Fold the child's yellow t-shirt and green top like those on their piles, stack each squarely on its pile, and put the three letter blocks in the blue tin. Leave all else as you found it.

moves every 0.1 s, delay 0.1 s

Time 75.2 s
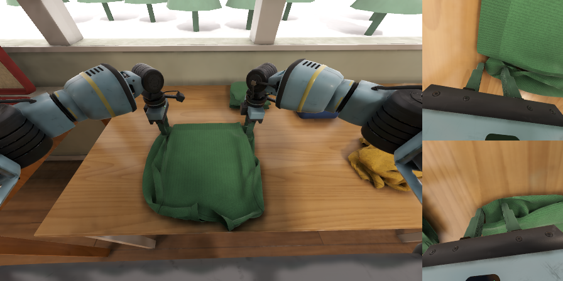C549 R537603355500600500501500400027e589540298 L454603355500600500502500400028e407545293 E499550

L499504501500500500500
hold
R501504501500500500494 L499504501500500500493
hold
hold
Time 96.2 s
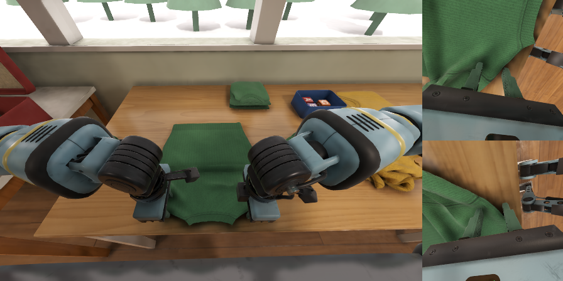C549 R525602280500600500501500400039e602539292 L470602280500600500502500400039e393547286 E499550

R500503500 L500503500
R500503500 L500503500
R500502500 L500502500
R500502500500500500491 L500502500500500500490
R500502500 L500503500
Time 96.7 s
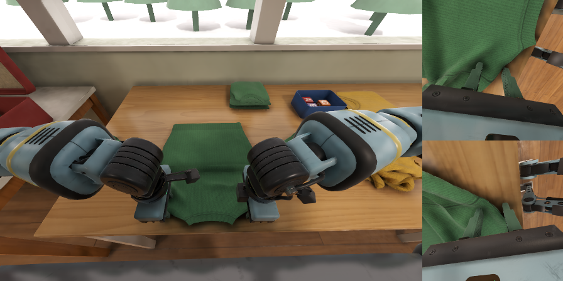C549 R525603280500600500501500400039e602540292 L470603280500600500502500400038e393548286 E499550

L500503500
R500502499499500500497 L500503500
hold
hold
R500503500500500500490 L500502500499500500490
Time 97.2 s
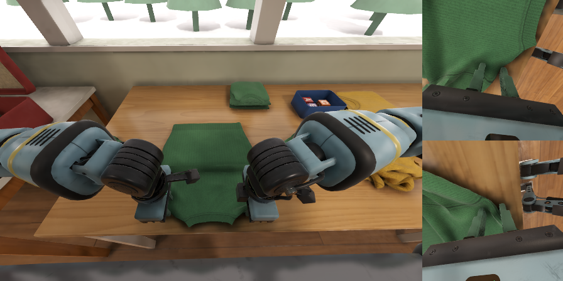C549 R525603280500600500501500400028e602540292 L470603280500600500502500400029e393549286 E499550

R500503500500500500490
hold
hold
R500502499499500500491 L500503499500500500490
hold
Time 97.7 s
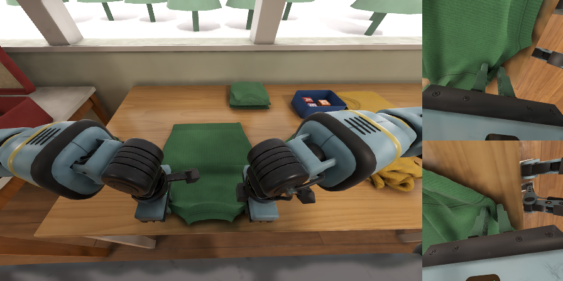C549 R525603280500600500501500400010e601540292 L470603280501600500502500400011e393549286 E499550

R501503499
L500502500
R501503499499500500495 L500502500499500500494
R500503499499500500495 L500503500499500500494
hold
R501502499 L499502500
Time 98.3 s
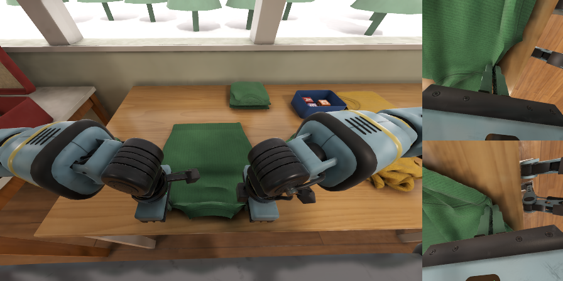C549 R525603280500600500501500400004e602540292 L470603280501600500502500400004e393549286 E499550

L499502500500500500500
R500503499 L500503500500500500490
hold
hold
L500502500
hold
hold
hold
L500503500
hold
hold
L500502500
hold
hold
hold
L500503500
hold
hold
hold
L500502500
hold
hold
hold
L500503500
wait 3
L499502500
hold
hold
